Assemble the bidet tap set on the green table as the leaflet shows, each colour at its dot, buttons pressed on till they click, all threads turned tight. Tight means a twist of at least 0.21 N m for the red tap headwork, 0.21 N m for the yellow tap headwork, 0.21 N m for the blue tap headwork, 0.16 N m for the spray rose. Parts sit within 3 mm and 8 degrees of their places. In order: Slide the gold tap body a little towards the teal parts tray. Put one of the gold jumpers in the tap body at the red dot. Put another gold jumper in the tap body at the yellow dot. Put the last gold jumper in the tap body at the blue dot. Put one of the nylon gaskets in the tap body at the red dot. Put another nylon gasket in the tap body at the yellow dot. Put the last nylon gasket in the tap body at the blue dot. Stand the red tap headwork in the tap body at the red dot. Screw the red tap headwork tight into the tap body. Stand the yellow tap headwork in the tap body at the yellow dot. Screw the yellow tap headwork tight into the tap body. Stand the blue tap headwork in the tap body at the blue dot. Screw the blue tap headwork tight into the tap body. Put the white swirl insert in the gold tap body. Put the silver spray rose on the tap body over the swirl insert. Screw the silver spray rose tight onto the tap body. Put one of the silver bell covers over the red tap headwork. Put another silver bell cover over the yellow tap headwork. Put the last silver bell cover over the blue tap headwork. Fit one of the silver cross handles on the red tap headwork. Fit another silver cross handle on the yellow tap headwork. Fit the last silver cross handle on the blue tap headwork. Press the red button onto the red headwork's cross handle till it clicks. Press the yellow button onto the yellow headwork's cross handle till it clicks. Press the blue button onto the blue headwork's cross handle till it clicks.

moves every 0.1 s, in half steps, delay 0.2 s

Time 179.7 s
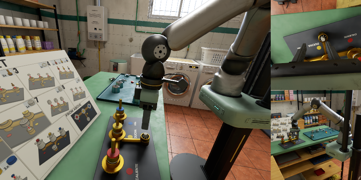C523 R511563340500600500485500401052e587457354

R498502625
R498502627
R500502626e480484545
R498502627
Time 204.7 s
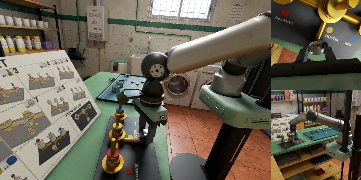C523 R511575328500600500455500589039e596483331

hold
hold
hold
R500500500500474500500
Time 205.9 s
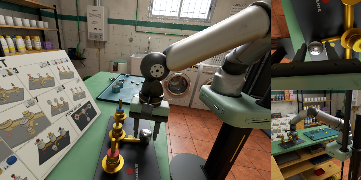C523 R511575328500600500400500501050e591476337

R500500500500390500500
R500500500500390500500
R500500500500392498500e482480524
R500500500500392498500
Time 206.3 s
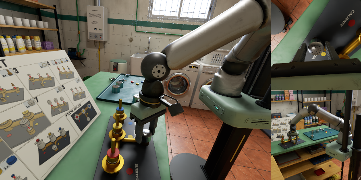C523 R511575328500600500440500420050e587469344

R500500500500392500500
R500498500500392500500
R502500500500390500500e481486528
R500500500500390500500
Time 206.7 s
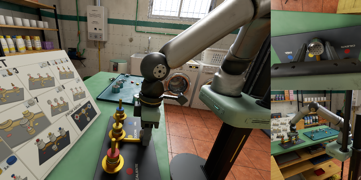C523 R511575328500600500519500402050e582465350

R500500500500392500500
R500500500500392500500
R500500500500392500500e479490527
R500500500500392500500
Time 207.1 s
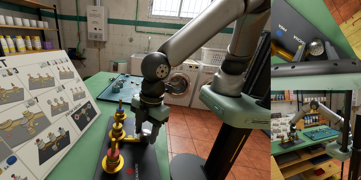C523 R511575328500600500580500440050e579462355

R500500500500390500500
R500500502500390498500e479494529
R500500500500392500500
R500500498500392500500
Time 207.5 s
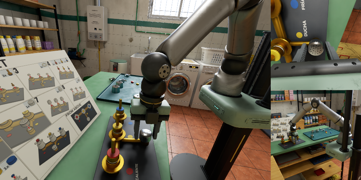C523 R511575328500600500595500530050e573460363

R500500500500392500500
R500500500500416500484
R500500500500460500500
hold
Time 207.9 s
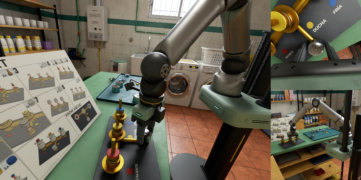C523 R511575328500600500544500590050e568460369

hold
R500500502500526500493
R500500502500572500504e518500478
R500500502500604500500
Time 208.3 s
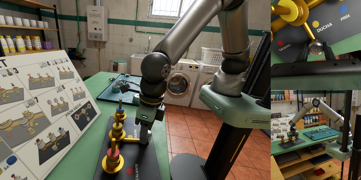C523 R511575328500600500535500594039e568460370

R500500500500612500500
R500500502500612500500
R500500502500612500500e526506464
R500500502500612500500
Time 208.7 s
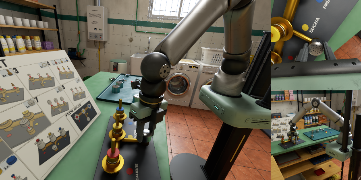C523 R511575328500600500591500541039e573460363

R500500500502612500500
R500500502502612500500
R500500500500612500500e524514467
R500500502500612500500
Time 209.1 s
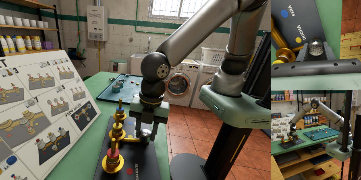C523 R511575328500600500591500458039e578462356

R500500502500612500500
R498500502500612500500
R498500502502612500500e522522465
R498500502502612500500
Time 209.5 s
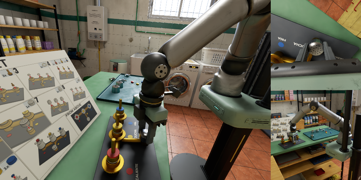C523 R511575328500600500538500407039e582464351

R498500502502612500500
R498500502502612500500e522524469
R498500502502612500500
R498500502502610500500
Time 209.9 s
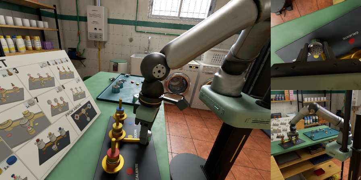C523 R511575328501600499445500416039e587470342

R498500502502612500500e519528474
R500500502502604500500
R500500502502586500500
R500500502502574500500
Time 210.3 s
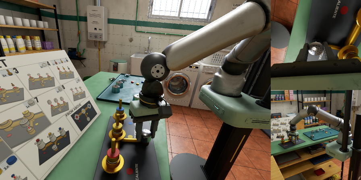C523 R511575328500600499403500476039e590474338

R500500502500566500500e509520484
R500500500500562500500
R500500500500560500500
R498500500500554500500
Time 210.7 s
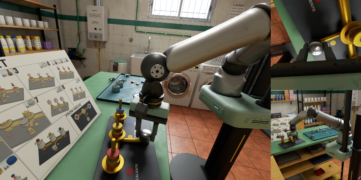C523 R511575328500600500408500538039e593479334

R500500502500548500500
R500500502500536500500
hold
hold
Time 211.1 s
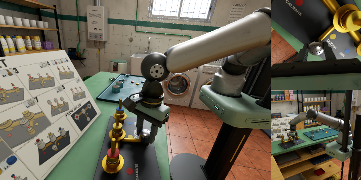C523 R511575328500600500426500567039e594481333

R498500500
hold
R498500500500502500512
hold
hold
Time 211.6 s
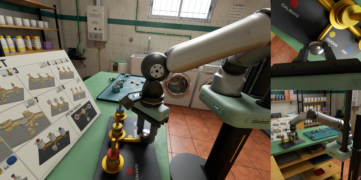C523 R511575328500600500430500572039e594481333

hold
hold
hold
R500472500e508492500
R500446508500496500514
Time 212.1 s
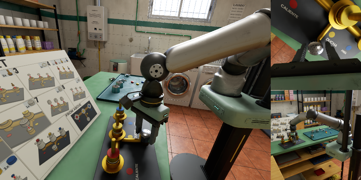C523 R511575328500600500431500573051e594481333

R499448545500484500500
R493466587500474500500
R490480612500470500500
R491490618502468500500e472466536
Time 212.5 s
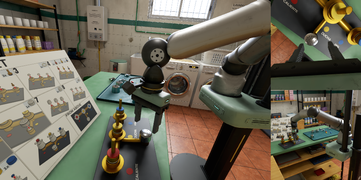C523 R510565338500600499424500564065e594473337

R491496620502466500500e469470539
R491496620500466500500e464470544
R491494622500464500500
R491496620502464500500
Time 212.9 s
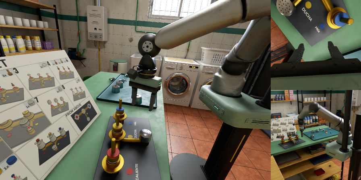C523 R508564365500600500410500543065e587465346

R493498618502464500500
R492500614500464500500
R494510593500466500500e458492547
R494520571500468500500e464502534
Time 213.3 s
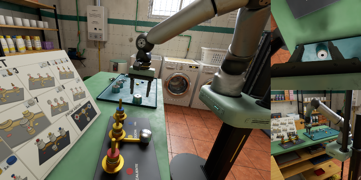C523 R506563388500600500402500520065e580461355

R496528542500470500500
R498528521500472500500
R501516506502484500500
R500504502
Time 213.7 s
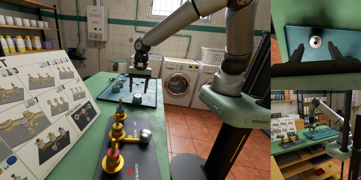C523 R505569401500600499400500493065e571460365

R500500500500500500500
hold
R500504498
R502516498
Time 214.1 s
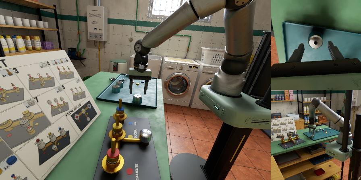C523 R505569402500600500400500491065e571460365

R502530498
R500530500
R500522500
R500514500
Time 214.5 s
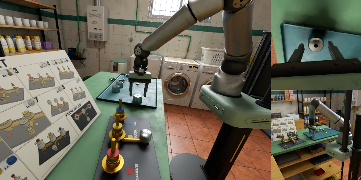C523 R505574401500600500400500491065e569462365

R500508500
R500504500
hold
hold
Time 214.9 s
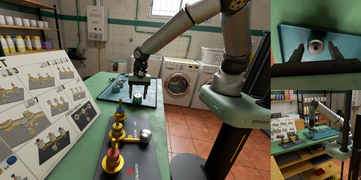C523 R505577401500600500400500491065e568463365

R500500500500498500460
R500500500500498500460
R500500500500500500460
R500500500500500500490
R500498500500500500490
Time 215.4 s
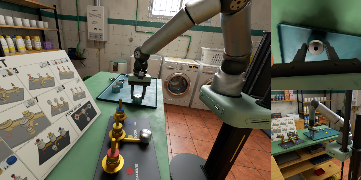C523 R505577401500600500400500490047e568463365

R500498500500500500490
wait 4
R499472496500492500500
R498442488500484500500
R494418469500482500500e542466496
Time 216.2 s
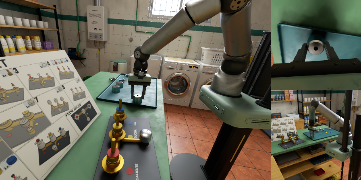C523 R506576401500600500401500490047e568463365

R489410445500480500500e549468488
R486416421500478500500e548474482
R484430407500478500500
R481448396500478498500
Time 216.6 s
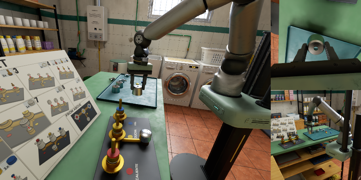C523 R503556389500600500404500473047e579455363

R482458387500478498500
R481466383500478500500
R479470382500476500500e506522470
R479474384498476500500e500528469
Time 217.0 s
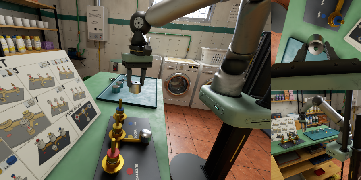C523 R499546365500600500410500457047e584455358

R479474382498476500500
R481474381500476500500
R479476384500476500500
R479484384498476500500
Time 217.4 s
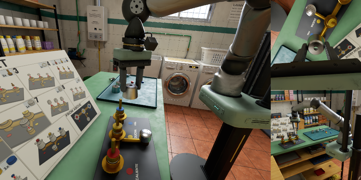C523 R495540342500600500418500443047e583460354

R479494382498476500500
R480518388498478500500
R482540398498480500500
R486556427498480500500
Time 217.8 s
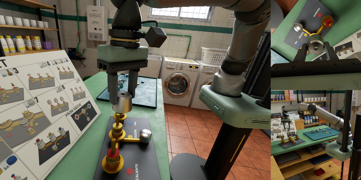C523 R491539313501600501432501427047e573476348

R492562461498480500500
R497552482498480500500e496532489
R497538495500482502500
R498522498500488502500
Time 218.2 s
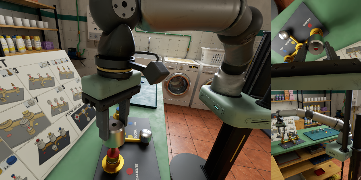C523 R489551302501600500444500417047e568488346

hold
hold
hold
R502504502
R504510501
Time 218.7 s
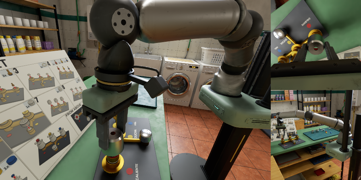C523 R489554302500600500448500415047e568489345

R504516501
R502518500
R500520500
R500522500
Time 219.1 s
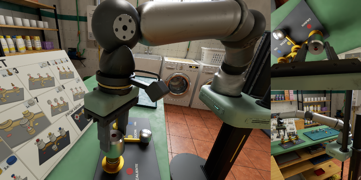C523 R489556302500600500448500415047e569489344

R502528500
R500532500
R500532500
R500524500
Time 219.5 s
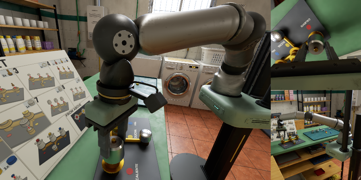C523 R489562302500600500448500415047e569491344

R502514500
R502508500
hold
hold
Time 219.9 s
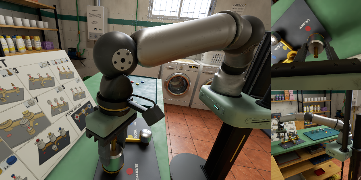C523 R489566302500600500448500415047e569493343

hold
R500502500500500498516
hold
hold
hold
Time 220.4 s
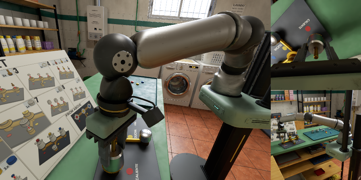C523 R489567302500600500448500415047e568493343

hold
hold
R500468500
R499434506
R497406525
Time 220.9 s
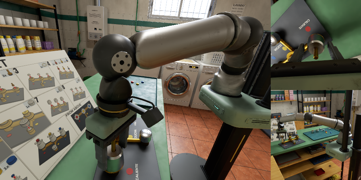C523 R489564302500600500448500415063e568492344

R494398550
R490418582e517434523
R487448609
R483478622
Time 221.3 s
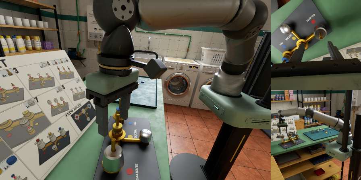C523 R488545313500600500448500415063e571479348

R482498628
R483516630
R484526627e492478530
R484530625
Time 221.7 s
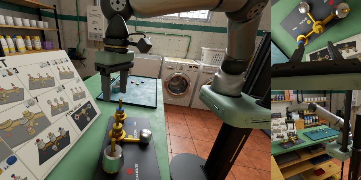C523 R484543341500600499448500415063e571468356

R484530624
R484530625
R484532625
R484532624e467504541
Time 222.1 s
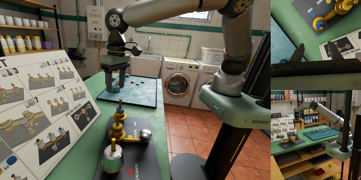C523 R480550369500600500448500415063e567465365

R484532624e463510542
R484532625e461514549
R482532628
R482532624
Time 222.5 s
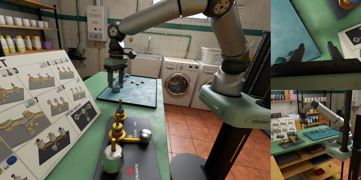C523 R477557396501600500448500415063e558467375

R485532619
R488530604
R488528584
R492530555e478524525
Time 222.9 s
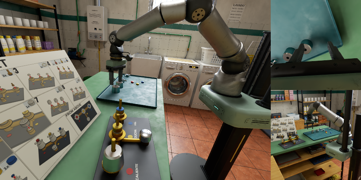C523 R473564422501600500448500415063e549471389

R496526529
R498516511
hold
hold
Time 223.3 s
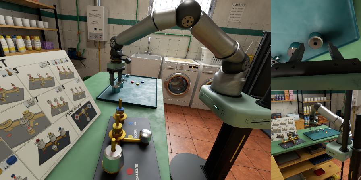C523 R472569430501600500448500415063e546475392

hold
R500514500
R500528500
R500530502
R500524502
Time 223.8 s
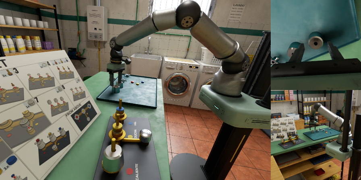C523 R472571430500600500448500415063e545476393

R500514500
R500508498
hold
R500502500
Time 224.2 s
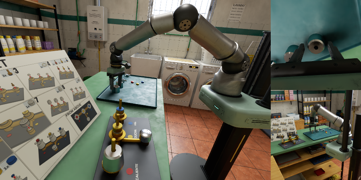C523 R472576431501600500448500415063e544478393

R500500500500500500460
R500500500500500500460
R500500500500500500460
R500500500500500500490
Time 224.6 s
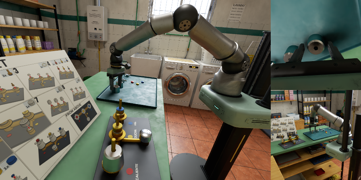C523 R472576430500600500448500415048e544479393

R500500500500500500490
R500500500500500500490
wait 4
R503474485
R505448464
R510436429
R515442399e543464439
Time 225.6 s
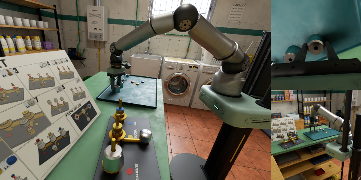C523 R472575429501600500448500415047e545477392

R518448384
R521452380
R519452380
R519454378
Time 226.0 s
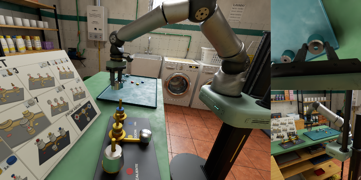C523 R475562409500600500448500415047e554469381

R518456376e544488446
R519456378
R519456378
R519456378
